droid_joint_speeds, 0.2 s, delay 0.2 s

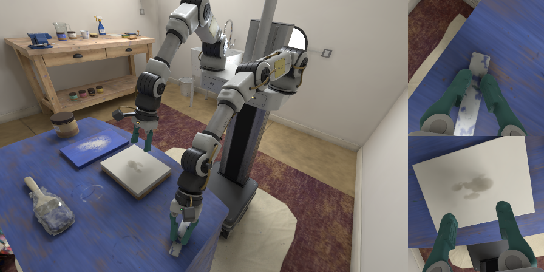R joints -13 53 -3 81 -3 29 15, 597 -82 962, 30 0 -95, 0 -100 0, 50. L joints -10 86 -18 42 0 23 34, 707 192 872, 53 20 -83, 36 -93 0, 12. Torso joints 740. Camera 892 350 1357, -69 -44 -57, -59 80 9

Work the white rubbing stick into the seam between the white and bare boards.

[0.01, 0.37, 0.01, -0.24, 0.01, -0.15, 0.01, 0.31, -0.03, -0.10, 0.02, 0.23, -0.01, -0.14, -0.04, 0.84, 0.000]
